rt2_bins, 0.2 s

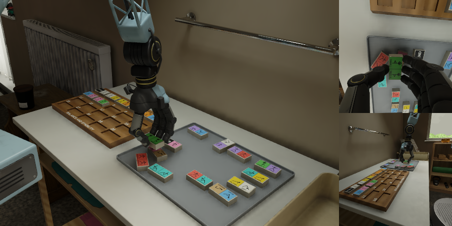R 589 -90 844, 7 -6 -100, 97 -25 8, 31, tips 0 -28 175, 30 26 178, 0 26 177, -30 26 178. Camera -145 -607 1365, 76 47 -44, 53 -85 1

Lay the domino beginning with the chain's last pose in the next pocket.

0 149 167 128 126 126 128 228 128 128 128 128 129 129 128 128 128 128 128 128
